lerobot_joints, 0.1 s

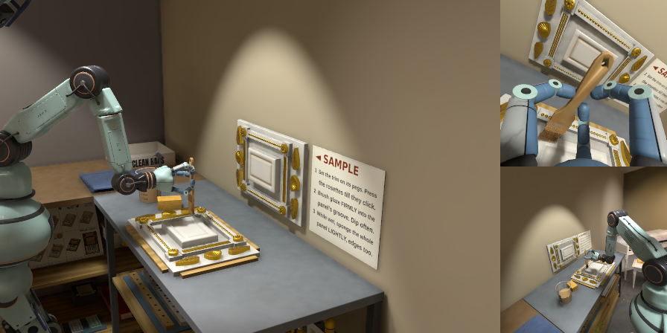R joints 35 44 122 -37 -81 98, 567 -232 205, 100 1 -4, 1 -100 1, 23, tips 0 -22 132, 16 10 132, -16 9 132. Torso joints 316. Base. Camera -118 -1899 755, 46 84 -27, 88 -48 1
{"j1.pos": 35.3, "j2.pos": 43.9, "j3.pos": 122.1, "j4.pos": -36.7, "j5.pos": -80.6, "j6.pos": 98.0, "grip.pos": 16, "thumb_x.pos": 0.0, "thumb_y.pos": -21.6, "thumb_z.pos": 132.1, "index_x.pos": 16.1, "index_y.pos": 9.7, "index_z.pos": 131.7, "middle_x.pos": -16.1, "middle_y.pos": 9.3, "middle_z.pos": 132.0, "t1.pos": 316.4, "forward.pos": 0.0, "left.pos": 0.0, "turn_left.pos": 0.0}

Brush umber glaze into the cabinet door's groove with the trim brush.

{"j1.pos": 35.5, "j2.pos": 44.7, "j3.pos": 121.8, "j4.pos": -36.7, "j5.pos": -81.6, "j6.pos": 97.6, "grip.pos": 6, "thumb_x.pos": 0.0, "thumb_y.pos": -17.4, "thumb_z.pos": 130.1, "index_x.pos": 14.8, "index_y.pos": 6.0, "index_z.pos": 130.4, "middle_x.pos": -14.7, "middle_y.pos": 5.6, "middle_z.pos": 130.6, "t1.pos": 316.4, "forward.pos": 0.3, "left.pos": 0.1, "turn_left.pos": 0.0}
